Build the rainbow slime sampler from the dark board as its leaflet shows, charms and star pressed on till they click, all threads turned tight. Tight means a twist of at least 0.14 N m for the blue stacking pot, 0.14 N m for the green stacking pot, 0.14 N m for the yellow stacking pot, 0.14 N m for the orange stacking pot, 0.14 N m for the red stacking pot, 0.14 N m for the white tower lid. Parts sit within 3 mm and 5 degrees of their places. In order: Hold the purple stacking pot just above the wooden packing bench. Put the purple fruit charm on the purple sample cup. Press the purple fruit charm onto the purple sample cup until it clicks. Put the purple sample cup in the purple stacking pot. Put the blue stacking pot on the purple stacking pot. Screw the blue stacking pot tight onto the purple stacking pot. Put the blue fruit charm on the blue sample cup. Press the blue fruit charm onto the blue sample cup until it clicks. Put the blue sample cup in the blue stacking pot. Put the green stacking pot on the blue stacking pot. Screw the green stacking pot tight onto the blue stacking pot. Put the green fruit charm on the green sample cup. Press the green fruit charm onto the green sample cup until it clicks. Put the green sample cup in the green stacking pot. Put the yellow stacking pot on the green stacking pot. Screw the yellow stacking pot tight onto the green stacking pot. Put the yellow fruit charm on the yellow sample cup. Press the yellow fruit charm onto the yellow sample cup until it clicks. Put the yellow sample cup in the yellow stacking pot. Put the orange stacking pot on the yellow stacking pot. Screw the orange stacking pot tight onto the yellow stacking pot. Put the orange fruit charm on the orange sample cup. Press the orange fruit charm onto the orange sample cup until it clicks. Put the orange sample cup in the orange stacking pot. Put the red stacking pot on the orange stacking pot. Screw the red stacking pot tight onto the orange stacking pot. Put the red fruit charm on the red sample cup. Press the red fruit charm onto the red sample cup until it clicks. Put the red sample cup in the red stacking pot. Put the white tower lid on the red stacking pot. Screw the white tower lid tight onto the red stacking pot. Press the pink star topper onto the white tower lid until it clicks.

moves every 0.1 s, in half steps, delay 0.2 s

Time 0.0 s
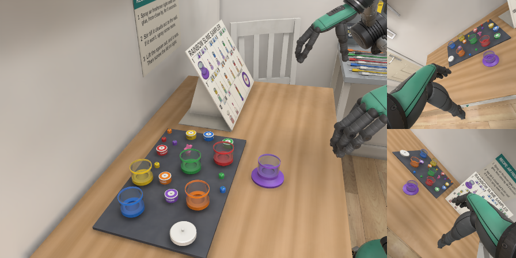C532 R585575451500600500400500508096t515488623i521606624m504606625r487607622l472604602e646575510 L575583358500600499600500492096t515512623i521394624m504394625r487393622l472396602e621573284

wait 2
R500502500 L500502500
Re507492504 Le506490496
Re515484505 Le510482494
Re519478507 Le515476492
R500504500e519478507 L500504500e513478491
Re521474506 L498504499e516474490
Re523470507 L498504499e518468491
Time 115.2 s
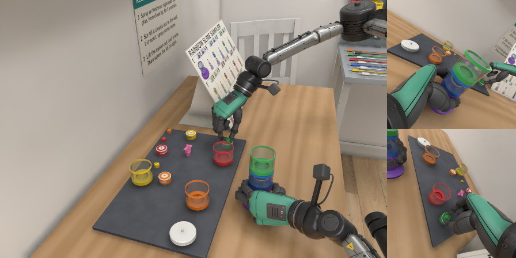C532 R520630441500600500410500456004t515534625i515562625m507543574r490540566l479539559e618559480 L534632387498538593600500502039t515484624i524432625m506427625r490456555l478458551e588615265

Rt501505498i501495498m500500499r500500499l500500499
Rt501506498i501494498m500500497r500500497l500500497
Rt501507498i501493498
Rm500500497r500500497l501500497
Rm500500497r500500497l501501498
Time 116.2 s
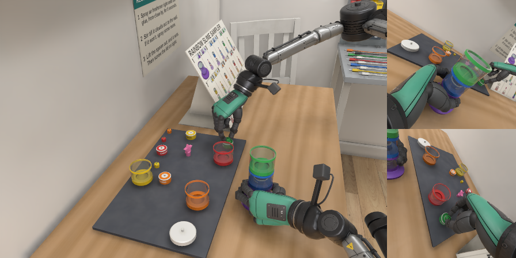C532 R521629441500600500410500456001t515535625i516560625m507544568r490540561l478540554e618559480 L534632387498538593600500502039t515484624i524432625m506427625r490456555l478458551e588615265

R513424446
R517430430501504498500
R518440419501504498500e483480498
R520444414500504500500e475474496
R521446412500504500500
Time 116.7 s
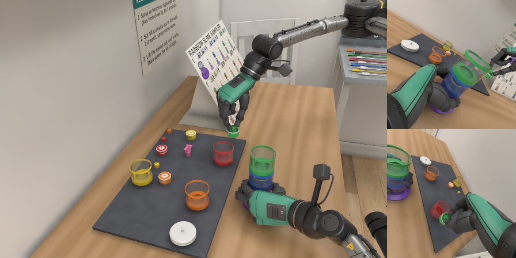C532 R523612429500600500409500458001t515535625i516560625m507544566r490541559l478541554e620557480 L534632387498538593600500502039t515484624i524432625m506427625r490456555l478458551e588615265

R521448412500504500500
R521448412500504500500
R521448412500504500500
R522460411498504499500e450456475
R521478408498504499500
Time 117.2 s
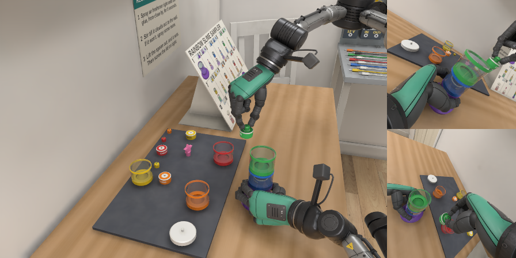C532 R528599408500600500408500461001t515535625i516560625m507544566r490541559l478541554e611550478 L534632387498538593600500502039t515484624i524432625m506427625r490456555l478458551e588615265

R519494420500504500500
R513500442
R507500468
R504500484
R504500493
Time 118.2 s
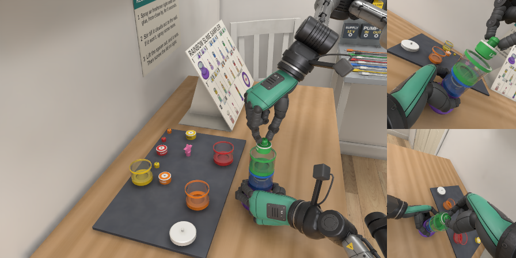C532 R534594385500600500407500464001t515535625i516560625m507544566r490541559l478541554e597540470 L534632387498538593600500502039t515484624i524432625m506427625r490456555l478458551e588615265

R501548503
R499542502500502500500
R500532500
R500520500
R500510500
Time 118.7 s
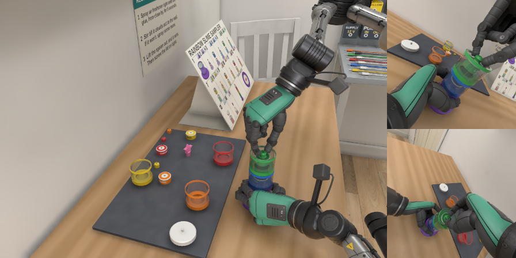C532 R534603385500600500406500465001t515535625i516560625m507544566r490541559l478541554e596544470 L534632387498538593600500502039t515484624i524432625m506427625r490456555l478458551e588615265

Re499496497
hold
hold
Rt501505498i501496499
Rt500502500i500499500
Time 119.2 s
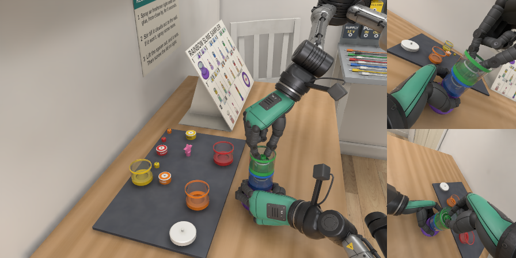C532 R534605385500600500406500465001t515535625i516560625m507544566r490541559l478541554e595544470 L534632387498538593600500502039t515484624i524432625m506427625r490456555l478458551e588615265

Rt500499500i500501500
Rt500499500i500501500
Rt500498500i500503500
Rt500497500i500504500
Rt500496500
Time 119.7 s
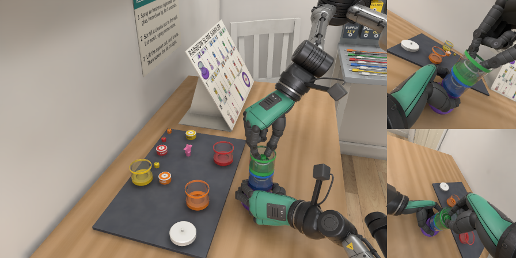C532 R534605385500600500406500465002t515535625i516560625m507544566r490541559l478541554e595544470 L534632387498538593600500502039t515484624i524432625m506427625r490456555l478458551e588615265

Rt500495500i499505500
Ri499506501
Rt500494501i499507501
Ri499508501
Rt499493501
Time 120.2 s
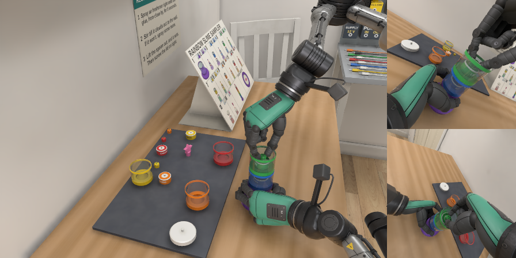C532 R534605385500600500406500465002t516534624i516560624m507544566r490541559l478541554e595544470 L534632387498538593600500502039t515484624i524432625m506427625r490456555l478458551e588615265

R500498500t499492502i498509502
R500480500i498510502
R500460500t499491502i498510502
R500450500t500493501i499507501
R500452500t500498500i500499500m500500502r500500502l500499501
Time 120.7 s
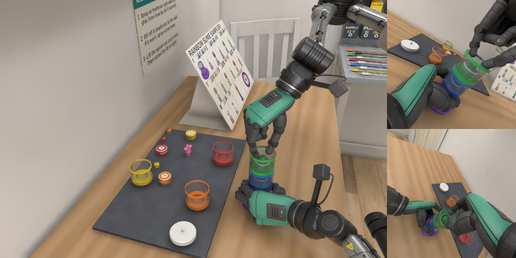C532 R534603385500600500406500465009t515531625i515565625m507544566r490541559l478541554e596544470 L534632387498538593600500502039t515484624i524432625m506427625r490456555l478458551e588615265

R500470500t501503499i501494500m500501503r500499504l500498503
Rt500504499m499501504r500499504
Rm499501504r500500504l501499503
Rm500500502r500500502
R497500501t500498500i500502500m500500502r500500502l500500502
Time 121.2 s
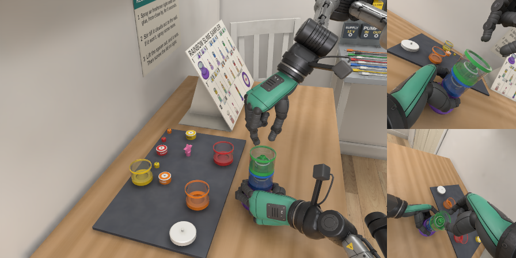C532 R534595385500600500406500465010t515529625i515564626m506544570r490540563l478539557e597541470 L534632387498538593600500502039t515484624i524432625m506427625r490456555l478458551e588615265

R479502505t500492500i500508500m500500502
R456506512t500486500i500513500l500500501e488496492
R428510520t500483500i499516500m500500501e477496484
R404512526t500483500i499517500m500499501e468500480
R394520530500500500500m500499501e459508475
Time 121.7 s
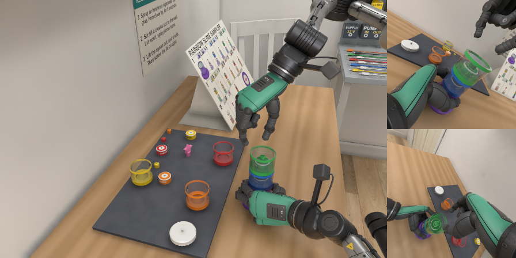C532 R528596387500600500406500465025t515519625i515574626m506545573r490540566l478539559e596541470 L534632387498538593600500502039t515484624i524432625m506427625r490456555l478458551e588615265

R391532531m500499501e457512474
R391536531e455514469
R392542529e451520464
R392544529e447524458
R389544530
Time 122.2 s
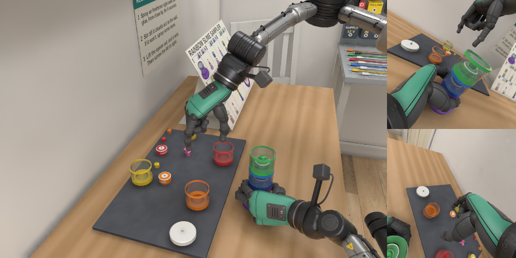C532 R500603394501600500406501465046t515505625i514588626m506543574r490540566l478539559e585543463 L534632387498538593600500502039t515484624i524432625m506427625r490456555l478458551e588615265

R389542530
R392544529
R400540526
R412536523501498503500
R438530516
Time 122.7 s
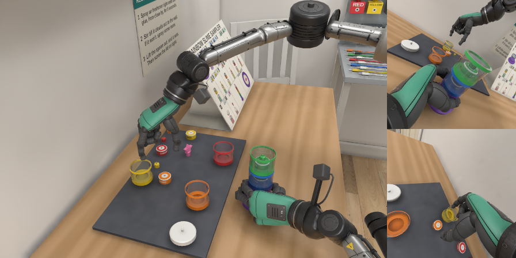C532 R472615402501600500406501465046t515505625i514589626m506543574r490540566l478539559e571552449 L534632387498538593600500502039t515484624i524432625m506427625r490456555l478458551e588615265

R464524509
R485514504
hold
hold
hold
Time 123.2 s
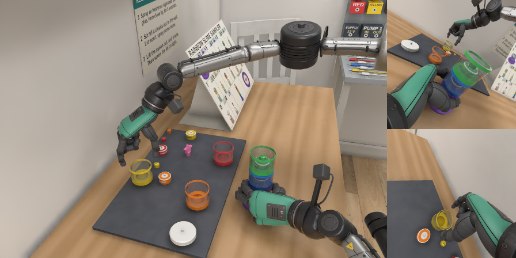C532 R461621405501600500407501464046t515505625i514589626m506543574r490540566l478539559e563561436 L534632387498538593600500502039t515484624i524432625m506427625r490456555l478458551e588615265

hold
hold
R500496500
hold
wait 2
R500520500498502499500
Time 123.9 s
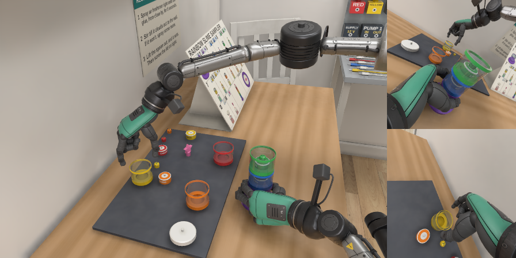C532 R460620405500600500407500464046t515505625i514589626m506543574r490540566l478539559e563561436 L534632387498538593600500502039t515484624i524432625m506427625r490456555l478458551e588615265

R500538500
R500544500e497516492
R498534499
R499520497
hold
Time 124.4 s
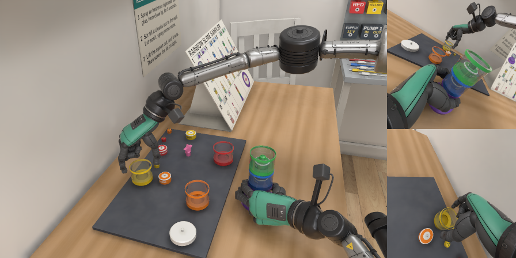C532 R460627405501600499406500465046t515505625i514589626m506543574r490540566l478539559e563564435 L534632387498538593600500502039t515484624i524432625m506427625r490456555l478458551e588615265

hold
R501498503
Rt500502500
Rt500504500i500498500
Rt500504500
Rt500504500
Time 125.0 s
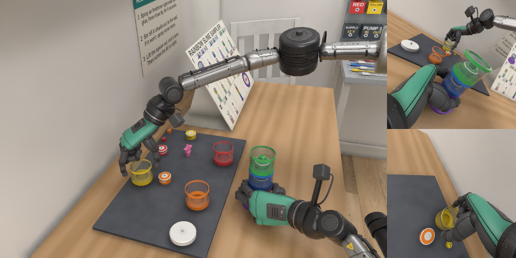C532 R460629405500600500406500465044t515507625i514588626m506543574r490540566l478539559e563565435 L534632387498538593600500502039t515484624i524432625m506427625r490456555l478458551e588615265

Rt500503500i500498500
Rt500503500
Rt500503500
Rt500503500i501498500
Rt500503500
Rt500503500i500498500
Rt500503500i500497500
Rt500503500
Rt500499500i500497500
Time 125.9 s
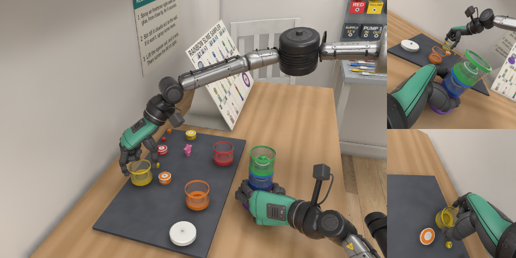C532 R460629405500600500406500465035t515514625i515584626m506543574r490540566l478539559e563565435 L534632387498538593600500502039t515484624i524432625m506427625r490456555l478458551e588615265

Rt500505499i500496499m500500499
Rt501513498i501489499m500500497r500500497l501501498
Rt502520497i502484498
Rt501518497i501483498m500500497r500500497l501500497
Rt501519497i501480497m500500497r500500497l500500498
Rm500500497r500500497l500500498
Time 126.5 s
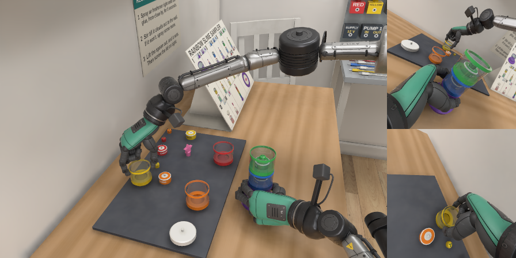C532 R460629405500600500406500465031t515517624i516581625m506543571r490540563l479540557e563565434 L534632387498538593600500502039t515484624i524432625m506427625r490456555l478458551e588615265

Rm500500497r500500497l500500498
Rm500500497r500500497l500501498
R501496498
R503478499m500500497r500501498l500501498
R511460496500494500500
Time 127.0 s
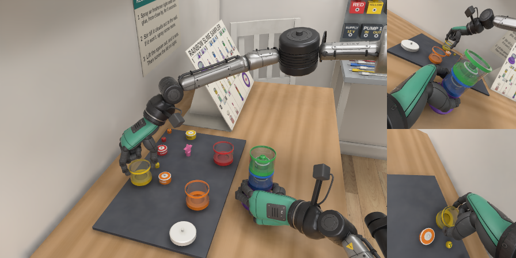C532 R460629405500600500406500465031t515517624i515581625m506544567r490540559l479540554e563565434 L534632387498538593600500502039t515484624i524432625m506427625r490456555l478458551e588615265

R539448488500470500500
R571448479500446500500m500501498r499501499l500501499
R595444476500428500500e539482571
R609442469499418497500e538486559
R613440467499414497500m500501500r500501499l500500499e533492546
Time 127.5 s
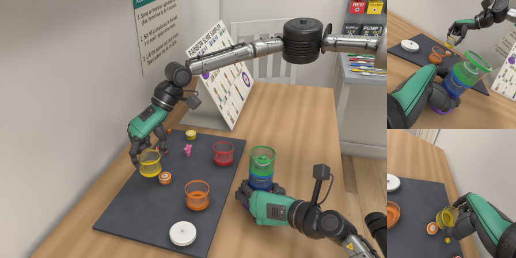C532 R470618402500600500418500442031t515517624i515581625m506544563r490541557l478542552e567561443 L534632387498538593600500502039t515484624i524432625m506427625r490456555l478458551e588615265

R614438465499412497500e526494533
R614440468499412497500e518492522
R614440468499412497500e510490512
R613440467499412497500e504486504
R615444466500412496500e497486496
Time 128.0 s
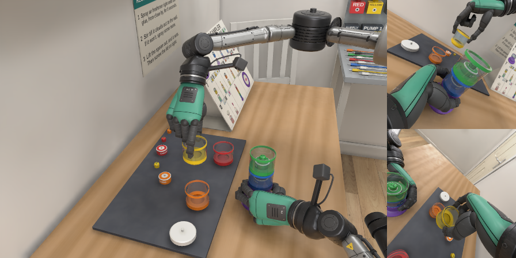C532 R499603394499600501481500402031t515517624i515581625m506545563r490542556l478542551e575558455 L534632387498538593600500502039t515484624i524432625m506427625r490456555l478458551e588615265

R615454466500412496500e493490492
R608462467500416496500e492490489
R586476476502434496500
R557484484501456498500
R531490491499474497500
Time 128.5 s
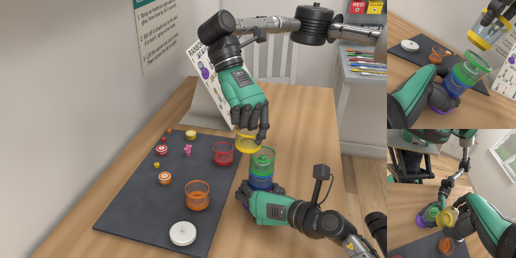C532 R528591385499600500554501416031t515517624i515581625m506545563r490542556l478542551e576554456 L534632387498538593600500502039t515484624i524432625m506427625r490456555l478458551e588615265

R516494495499486497500
hold
Lt502465490i498516495m499516495
R500500500501500498500t500519496r500501500
hold
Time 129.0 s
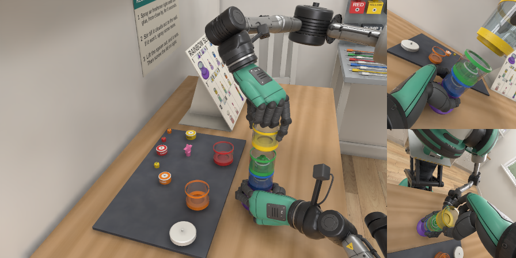C532 R534589384500600500568500426031t515517624i515581625m506545563r490542556l478542551e575554455 L534632387498538593600500502039t515484624i524432625m506427625r490456555l478458551e588615265

R500502500
R501512503
R499522506
R499524506
R500522504498500499500
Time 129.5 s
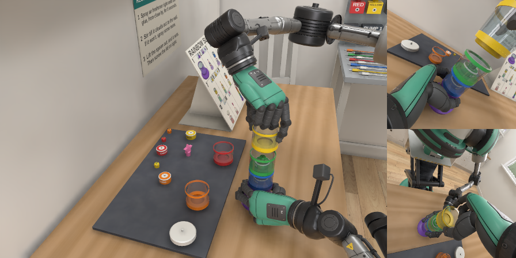C532 R534590384500600501568500426031t514517624i515581625m506545563r490543556l478542551e574554455 L534632387498538593600500502039t515484624i524432625m506427625r490456555l478458551e588615265

R501518503
R501514503500504500500
R500508500499530502500e522498524
R501504498499558502500e541494543
R502504501500584500500
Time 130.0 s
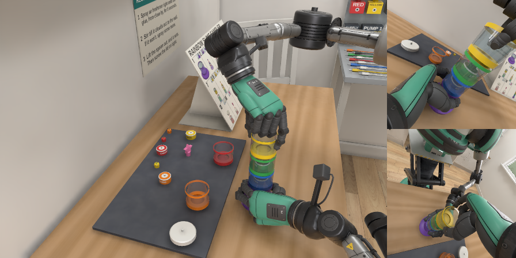C532 R534595385501600500565500424031t514517624i515581625m506545563r490543556l478542551e575557456 L534632387498538593600500502039t515484624i524432625m506427625r490456555l478458551e588615265

R500504500500600500500
R500504500500608500500
R500504500499610502500e571482546
R500504500497606501500
R501504498497602501500
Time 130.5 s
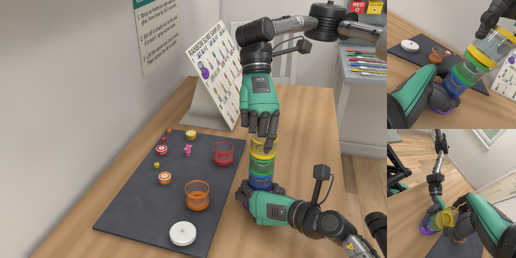C532 R534595385501600501489501401031t513517624i515581625m506545563r490543556l478542551e589556468 L534632387498538593600500502039t515484624i524432625m506427625r490456555l478458551e588615265

R498506499499600502500
R498504499499600502500
R498504499499602502500t503520497i502482498
R498504499501606503500e456470471
R496504500501610503500
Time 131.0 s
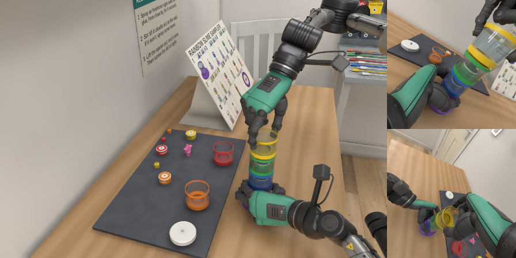C532 R534595385501600500420500440032t513516624i515580625m506545563r490543556l478542551e598551473 L534632387498538593600500502039t515484624i524432625m506427625r490456555l478458551e588615265

R496504500501612503500
R497504501500610500500e418470423
R497504501502610501500
R497504501502610501500e435448405 Le504502502
R498504499502610501500e454422399
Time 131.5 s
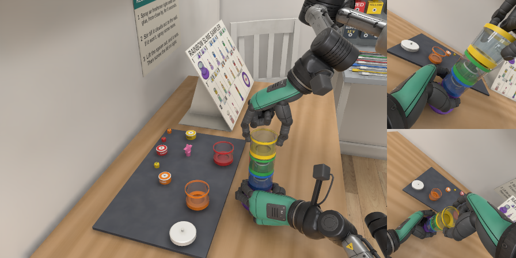C532 R534596385500600499408501540032t514515624i516580625m506545563r490543556l478542551e582544461 L534632387498538593600500502039t515484624i524431625m506427625r490456555l478458551e588615265

R497504501503610499500e476404396
R499502502503610499500t505521496e489410396
R498502504502602501500e499426408
R496502503502586501500e503446421
R496502503502560501500e504466446
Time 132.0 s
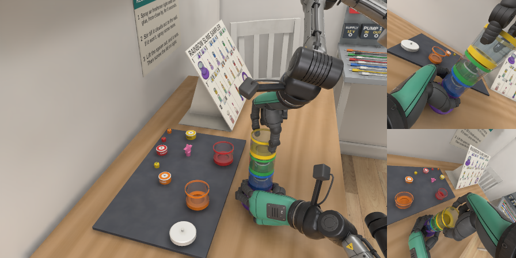C532 R534596385500600500482500598032t514516624i516580626m506545563r490543556l478542551e572525436 L534632387498538593600500502039t515484624i524431625m506427625r490456555l478458551e588615265

R499502502500528500500
hold
hold
Rt503519497i501483498
Rt501509499i500492499
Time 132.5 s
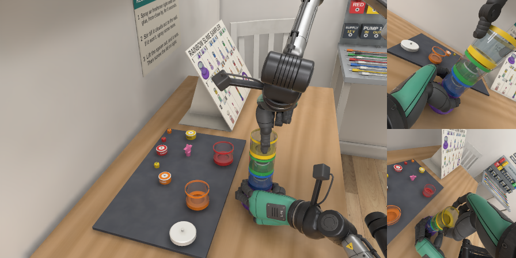C532 R534596385500600500516500599032t515516624i515580626m506545563r490543556l478542551e573517425 L534632387498538593600500502039t515484624i524431625m506427625r490456555l478458551e588615265

Rt499500500i501500500
Rt500499500i500501500
Rt501499500i501502500
Rt501499500i500502500
Rt501498500i500503500
Rt501491500i500507500m500499505r500500503l500499501
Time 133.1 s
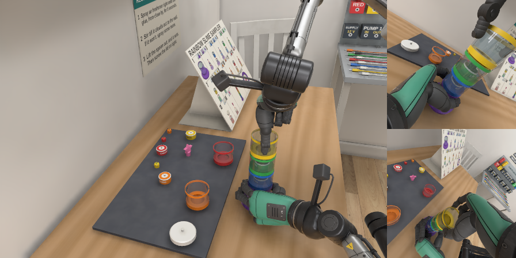C532 R534596385500600500516500599036t514513624i516582625m506545563r490543556l478542551e573518425 L534632387498538593600500502039t515484624i524431625m506427625r490456555l478458551e588615265

Rt501491500i500505500m500499506r500499504l501498505
Rt501495500m500500506r500496505l501499504
Rm500500506r500498505l501498504
R500498500t500501500m500499505r500500504l500499504
Rr500501503l500499504
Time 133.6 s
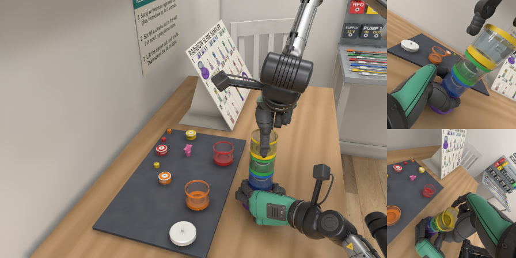C532 R534596385500600500516500599047t515504624i515588626m506544569r490541560l478540554e573518425 L534632387498538593600500502039t515484624i524431625m506427625r490456555l478458551e588615265

Rr500500502l500500502
Rm500500501r500500502l501500501
R500498500500482500500
R500500500500454500500r500500501
R500500500500426500500e522484527
R500500500500406500500
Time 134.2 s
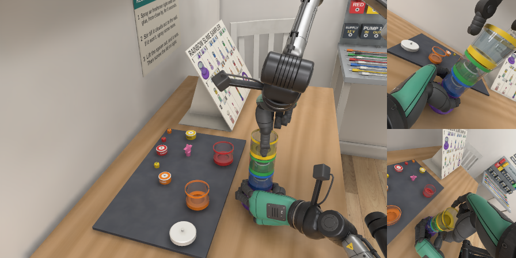C532 R534596385500600500512500599046t515505624i515588626m506543574r490541566l479539559e573517426 L534632387498538593600500502039t515484624i524432625m506427625r490456555l478458551e588615265

R502498501500396500500
R501498498500392500500e543498575
R501500498500392500500
R503500499500392500500
R503500499500392500500
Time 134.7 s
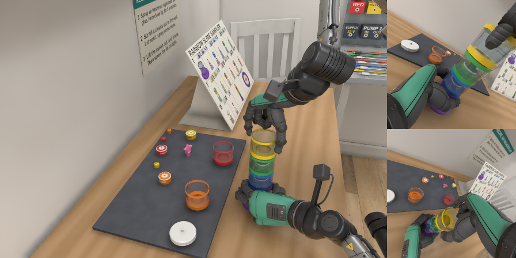C532 R534596385500600500443500582046t515505624i515588626m506543574r490541566l479539559e581515439 L534632387498538593600500502039t515484624i524431625m506427625r490456555l478458551e588615265

R500500500500394500500e556568604
R500502500498396499500
R499502502498398499500e554564571
R499500502497402501500
R500498500497410501500
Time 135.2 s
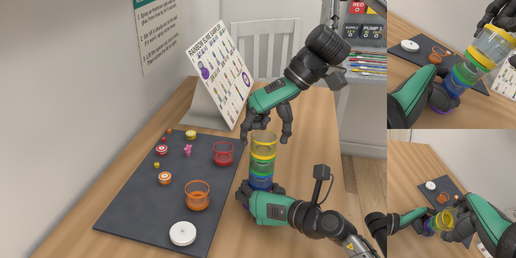C532 R534596385500600501401501489046t515505624i515588626m506543574r490541566l479539559e595528463 L534632387498538593600500502039t515484624i524432625m506427625r490456555l478458551e588616265

R500498500498414499500e505548521
R497500501499412497500e485562513
R497500501499408497500e469566505 Lt501465490m500516494
R499502502497402496500
R500500500497396496500
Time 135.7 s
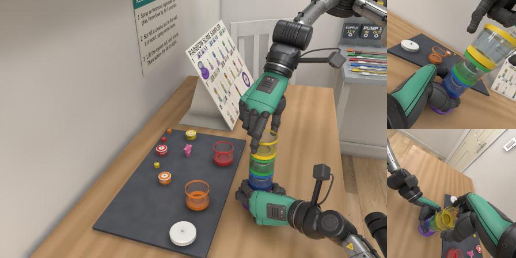C532 R534596385499600501441500419046t515505624i515588626m506543574r490541566l479539559e599541471 L534632387498538593600500502039t515484624i524431625m506427625r490456555l478458551e588616265

R501500498499392497500e432512457
R501498498499392497500
R500498500499400497500
R500498500500414496500e439504443
R501498498502442496500
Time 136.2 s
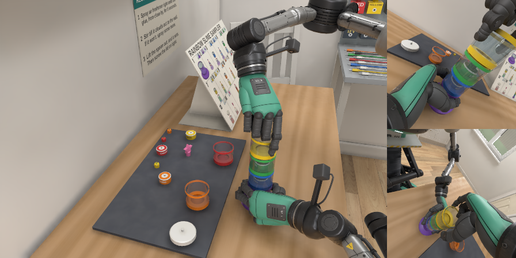C532 R534596385499600500521501402046t515505624i515588626m506543574r490541566l479539559e585549464 L534632387498538593600500502039t515484624i524432625m506427625r490456555l478458551e588616265

R501500498501474498500
hold
R500498500
Rt500501500
Rt500505500i500495500
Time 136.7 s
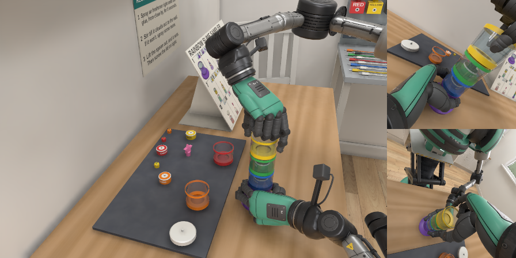C532 R534596385500600500568500426046t515505624i515588626m506543574r490541566l479539559e576549456 L534632387498538593600500502039t515484624i524432625m506427625r490456555l478458551e588615265

hold
Rt500505500i500495500
Rt500504500i500495500
Rt500504500i500495500
Rt500504500i499500500
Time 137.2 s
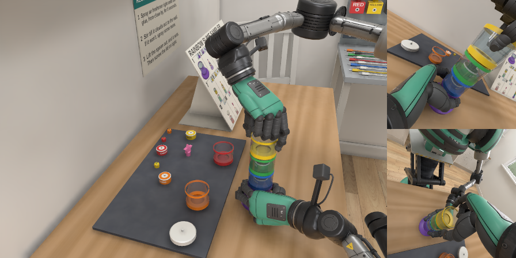C532 R534596385500600500567500426038t515510624i515583626m506543574r490541566l479539559e576549456 L534632387498538593600500502039t515484624i524432625m506427625r490456555l478458551e588615265

Rt500504500i500501500
Rt500502500i500496500
Rt501508500i501487499m500500498r500500498l500501498
Rt501515498i502480497m500500497r500500497l500500497
Rt501518498i502481497m500500497r500500497l501500497
Rt501520497i502480497m500500497r500500497l501500497
Rm500500497r500500497
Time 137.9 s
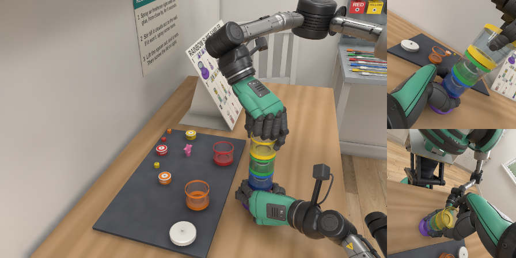C532 R534596385500600500567500426032t515514624i515579626m506544572r490541564l479539557e576549456 L534632387498538593600500502039t515484624i524432625m506427625r490456555l478458551e588615265

Rm500500497r500500497l500500498
Rm500500497r500500497l500500498
R500500500500518500500
R500500500500546500500m500500497r500501497l500501498
R502502501500574500500e548494546
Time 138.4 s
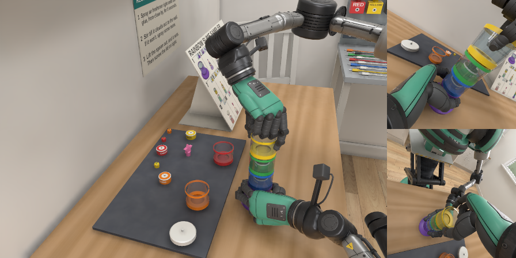C532 R534596385500600500566500425032t515515625i515579626m506544567r490540559l479539553e576549456 L534632387498538593600500502039t515484624i524432625m506427625r490456555l478458551e588615265

R502502501500594500500m500500497l500501499
R502502501499606502500m500501498r499501499l500501499
R500502500499608502500e571484546
R500502500497604501500
R501502498497600501500t502519497r500501499l500501500
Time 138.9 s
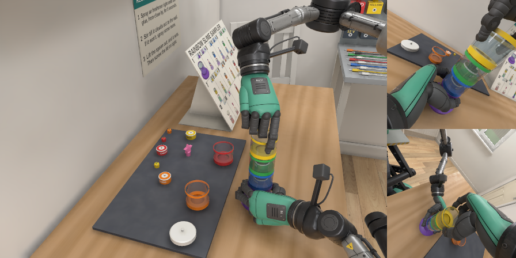C532 R534596385500600501506501400032t514515624i516579626m506544563r490541557l479541551e589548467 L534632387498538593600500502039t515484624i524432625m506427625r490456555l478458551e588615265

R501502498499596502500
R500502500499592502500e514472498
R498502499500592500500
R498502499500596500500
R498502499502600501500
